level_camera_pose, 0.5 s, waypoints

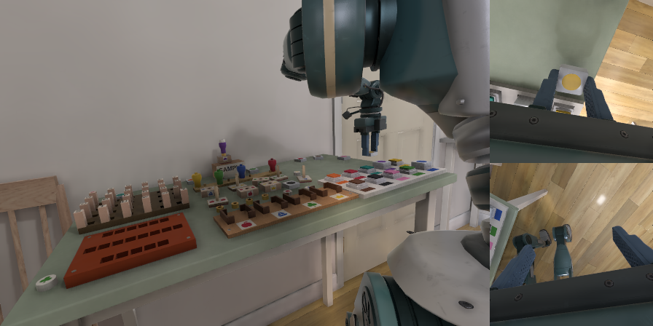R 717 -25 521, 0 100 0, 93 0 -36, 110. L 431 165 807, 0 100 1, 89 0 45, 36. Base. Camera 211, -2 20 98, 100 10 0
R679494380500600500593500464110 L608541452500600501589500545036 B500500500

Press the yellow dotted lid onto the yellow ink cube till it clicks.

L618541434500600500591499541026
